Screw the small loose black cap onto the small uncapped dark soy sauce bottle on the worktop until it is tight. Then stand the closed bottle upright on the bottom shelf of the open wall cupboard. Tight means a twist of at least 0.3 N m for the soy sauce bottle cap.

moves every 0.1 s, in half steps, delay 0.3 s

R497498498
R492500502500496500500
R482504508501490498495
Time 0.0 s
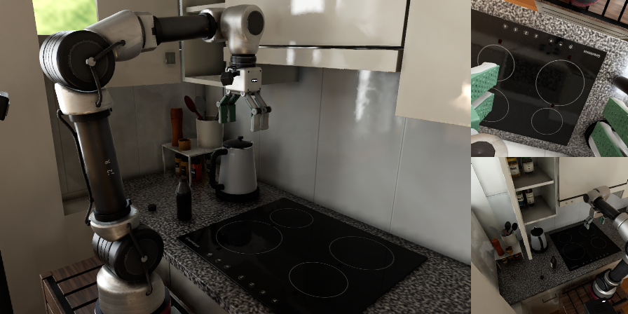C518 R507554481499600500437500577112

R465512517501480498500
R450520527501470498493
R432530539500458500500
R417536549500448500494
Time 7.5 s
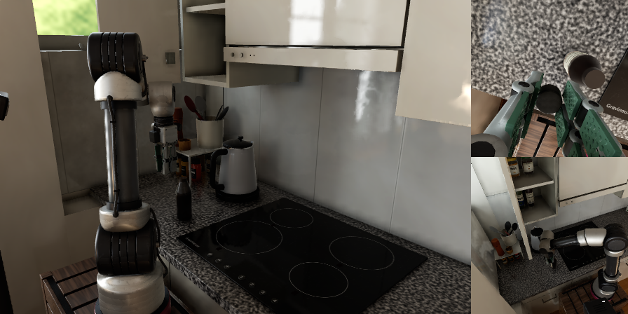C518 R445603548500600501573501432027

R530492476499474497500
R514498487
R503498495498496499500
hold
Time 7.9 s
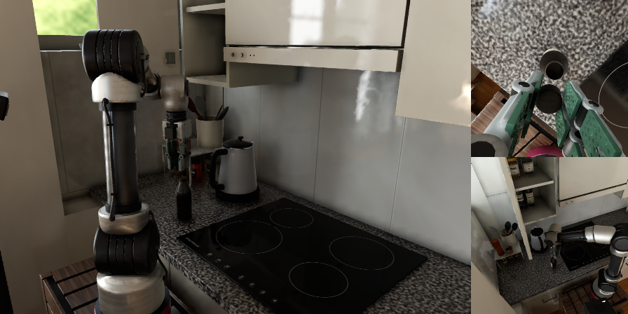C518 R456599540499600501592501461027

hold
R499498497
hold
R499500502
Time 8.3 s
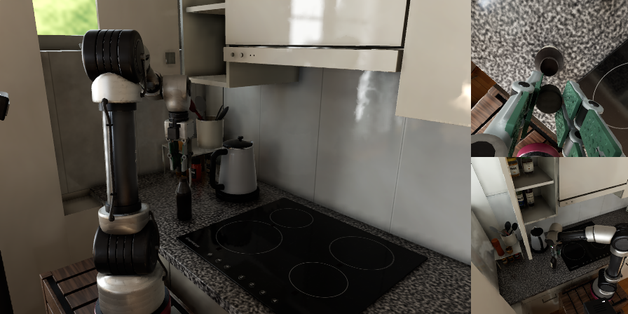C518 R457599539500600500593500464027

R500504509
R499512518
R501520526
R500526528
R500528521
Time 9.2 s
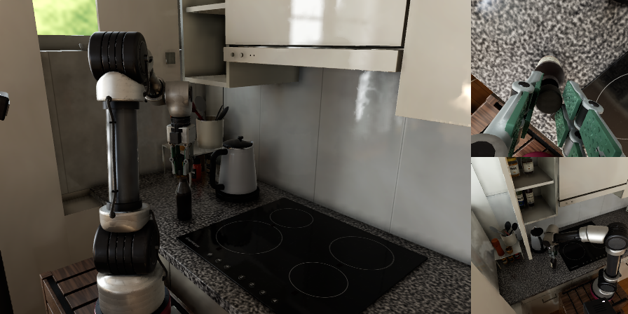C518 R458605545500600500593500464027

hold
R498508499501520498500
R499510497501544498500
R499512497500572500500
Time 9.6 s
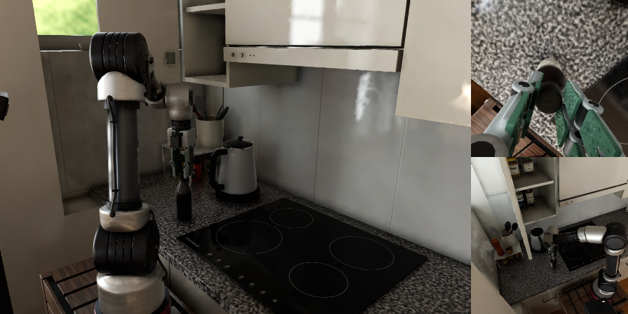C518 R458607545500600500593500464027

R498512499500590500500
R498514499500606500500
R498514499500616500500
R498514499502620501500
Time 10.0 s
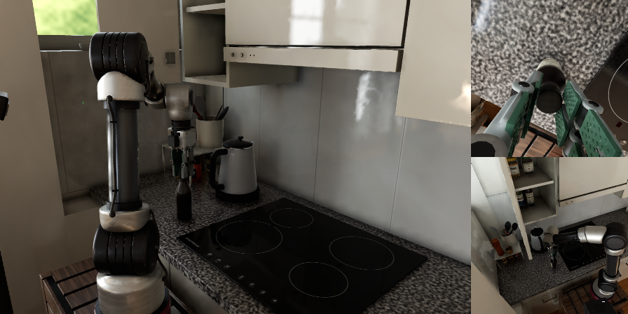C518 R458607545500600500575500434027

R498514499502620501500
R498514499502620501500
R497514501502620501500
R497514501502620501500
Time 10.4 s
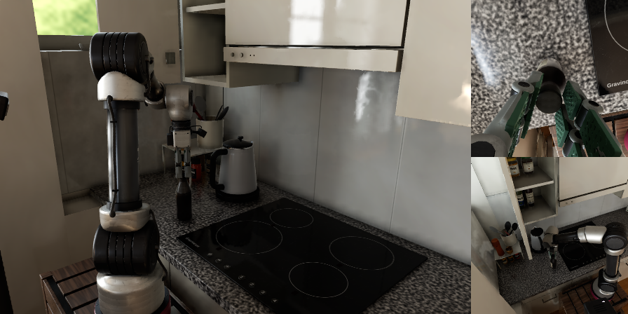C518 R458608545500600500505500400027

R498514499500620500500
R498514499500620500500
R498514499500620500500
R498514499500620500500
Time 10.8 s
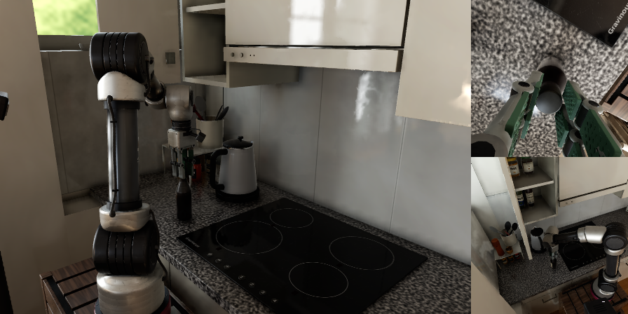C518 R458608546500600500429500429027

R499514497500620500500
R498514496500620500500
R497516498501620503500
R498516499501620503500
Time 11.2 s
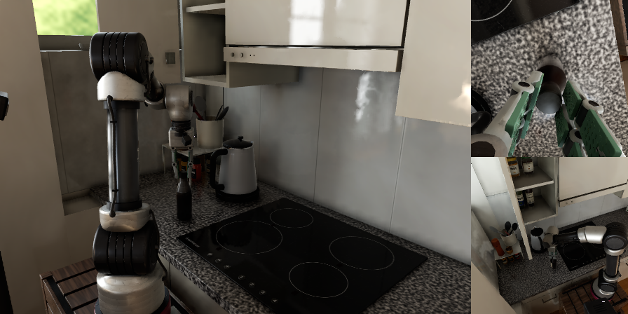C518 R458608546500600500400500505027

R498516499501618503500
R498518499499612502500
R498518499501604503500
R498518499501584503500
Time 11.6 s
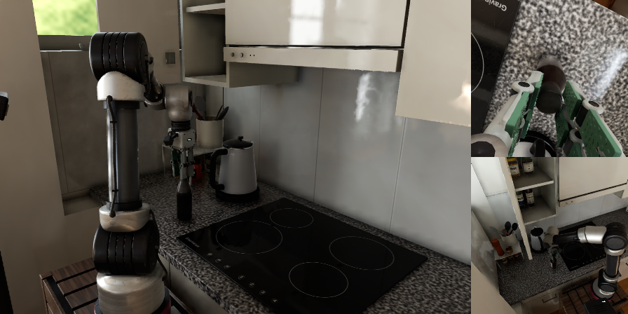C518 R458608545501600501436500577027

R498518499501562503500
R498518499501536503500
hold
R500516496500504500500
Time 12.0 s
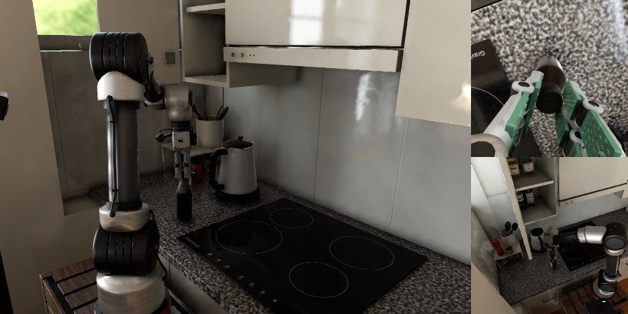C518 R458608546501600500496500600027

hold
hold
R499510497500498500500
R499504497500496500511
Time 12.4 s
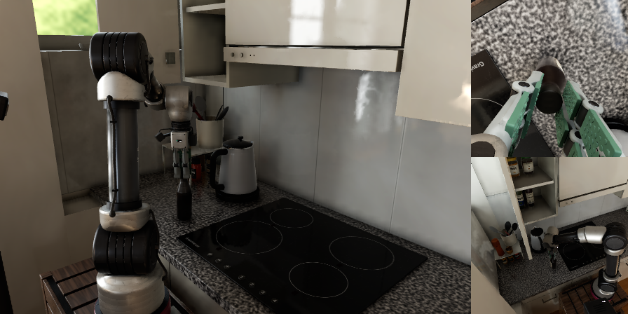C518 R458608546500600501507499600027

R499502497
hold
hold
hold
hold
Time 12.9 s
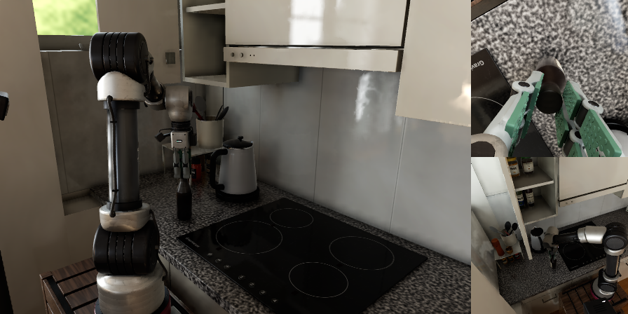C518 R458608546500600501505499600027

R498492499
R498478499
R499464497
R499470497
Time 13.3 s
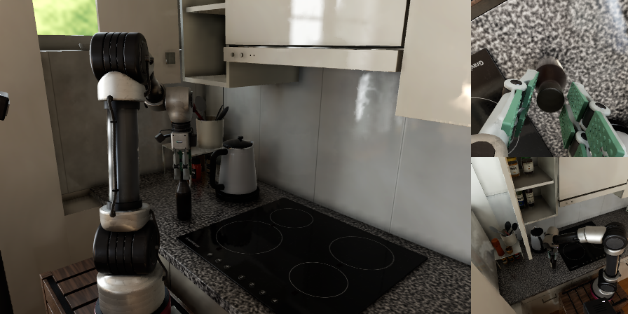C518 R458609546500600501505499600038

R499484497
hold
hold
R498498499498500499482
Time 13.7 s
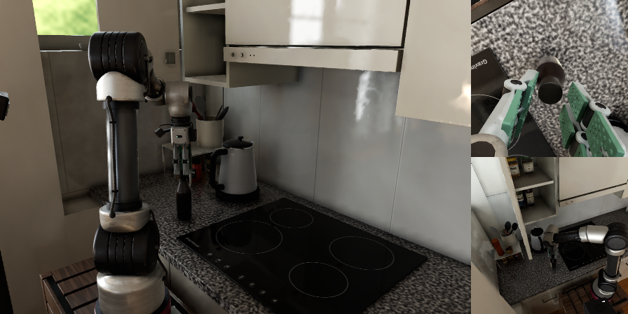C518 R458604545500600501505499600038

hold
hold
hold
hold
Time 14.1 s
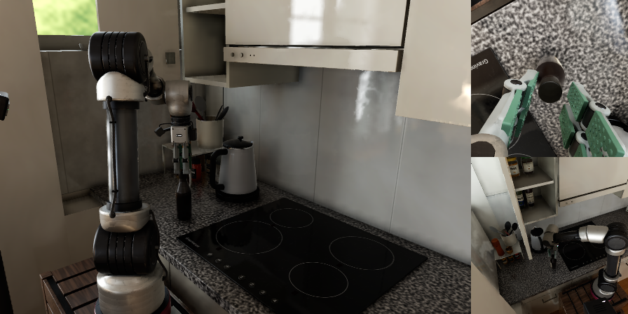C518 R458604546500600500505500600038

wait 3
R499506497
R499516497
R498522499
R498526499
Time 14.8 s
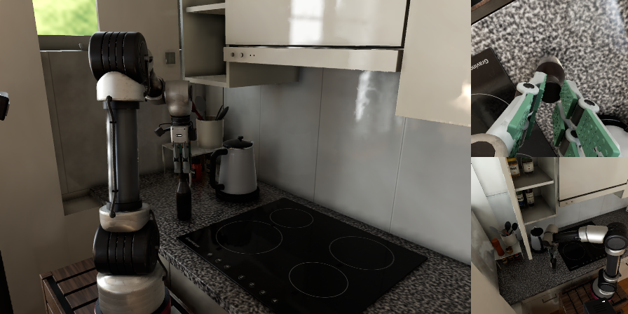C518 R458604546500600500505500600020

R498534499500508500500
R498540499500516500500
R498540499499526502500
R498540499499534502500
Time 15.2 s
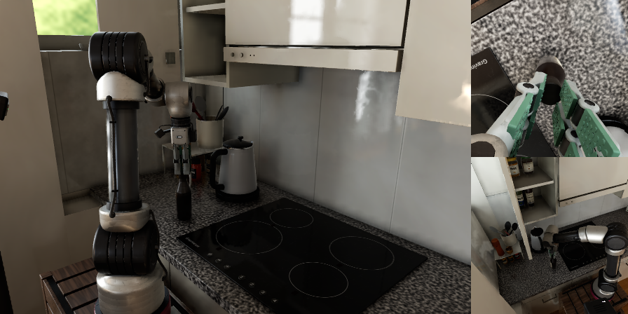C518 R458605546500600500505500600021

R497540501498540499500
R497540501498540499500
R497540501498532499500
R500540500500522500500
